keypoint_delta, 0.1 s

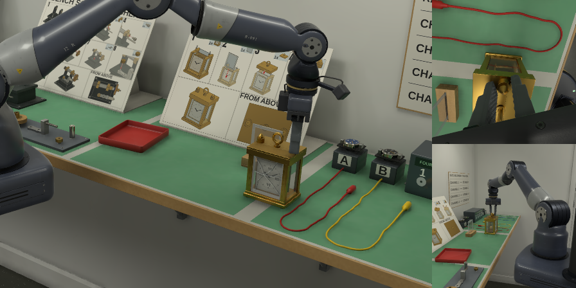R 203 561 1420, -2 100 0, -15 0 -99, 22. Camera 697, 2 37 93, 100 -6 0

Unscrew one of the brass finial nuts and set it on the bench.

R500500501512500494489500502
